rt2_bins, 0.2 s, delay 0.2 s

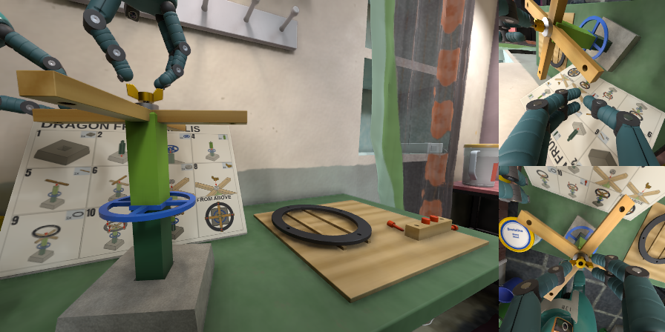R 469 -120 329, 0 0 -100, 4 -100 0, 28, tips 0 -23 146, 12 22 146, -12 22 146. L 579 -22 290, -5 -67 -74, 5 74 -68, 3, tips 0 11 145, 12 -10 146, -12 -9 146. Base. Head -40 6. Camera 178 -59 231, 76 -64 -10, -64 -76 0

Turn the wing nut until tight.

0 127 130 128 128 128 208 199 128 128 128 128 128 128 128 128 128 128 128 128 128 128 128 248 128 128 128 128 128 128 128 128 128 128 128 128 128 128
